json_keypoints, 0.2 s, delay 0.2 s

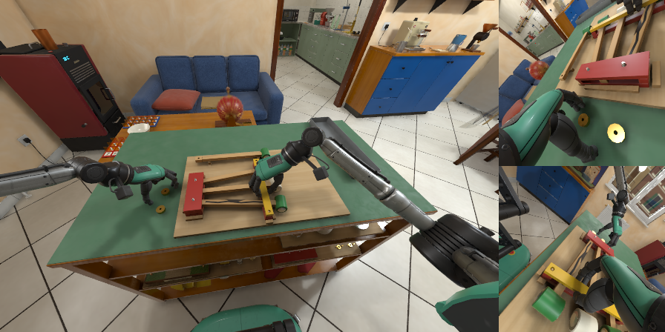R 454 -114 53, 0 5 -100, -1 100 5, 18, tips 15 31 124, 24 64 125, 6 64 125, -10 43 56, -22 42 51. L 523 220 14, 2 -3 -100, -71 70 -3, 74, tips 15 4 122, 24 -85 125, 7 -85 125, -10 -41 64, -22 -40 58. Base. Head -8 37. Camera 147 -12 484, 70 -11 -71, -14 -99 2
{"right": {"points": [453.7, -119.9, 172.6, 453.8, -132.4, 51.8, 453.6, -94.8, 53.7], "thumb": [15.4, 31.4, 123.8], "index": [23.9, 63.9, 125.1], "middle": [6.4, 64.1, 125.4], "ring": [-9.9, 43.1, 55.7], "little": [-21.9, 42.0, 50.8]}, "left": {"points": [520.7, 222.9, 133.6, 489.9, 253.0, 12.1, 556.8, 186.7, 15.2], "thumb": [14.8, 4.0, 122.5], "index": [24.2, -85.1, 125.3], "middle": [6.8, -85.3, 125.2], "ring": [-9.9, -40.6, 64.4], "little": [-21.6, -39.5, 57.7]}, "base": [0.0, 0.0, 0.000], "head": [-0.142, 0.645]}

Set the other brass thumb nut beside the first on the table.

{"right": {"points": [453.6, -120.0, 172.6, 453.7, -125.2, 52.1, 453.5, -102.3, 53.3], "thumb": [15.4, 41.4, 120.8], "index": [22.9, 58.2, 124.1], "middle": [5.6, 59.1, 123.8], "ring": [-10.0, 43.4, 55.6], "little": [-21.4, 41.6, 51.1]}, "left": {"points": [519.5, 221.8, 152.9, 492.4, 249.2, 31.3, 553.2, 187.8, 34.6], "thumb": [14.9, -4.9, 124.2], "index": [24.2, -85.3, 125.3], "middle": [6.8, -85.5, 125.3], "ring": [-10.0, -40.4, 65.1], "little": [-21.3, -39.6, 58.4]}, "base": [0.0, 0.1, 0.000]}
